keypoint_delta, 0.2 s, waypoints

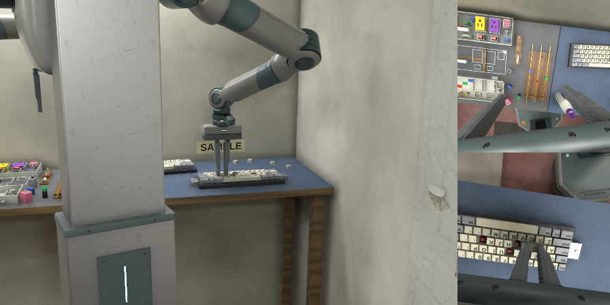R -23 492 1739, 0 100 0, -98 0 -21, 16. L -547 261 1703, 0 100 0, 89 0 45, 128. Base. Camera 1334, 0 24 97, 100 0 0

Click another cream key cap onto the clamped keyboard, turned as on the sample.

R499501500515500503486500497 L500500500 B500500500
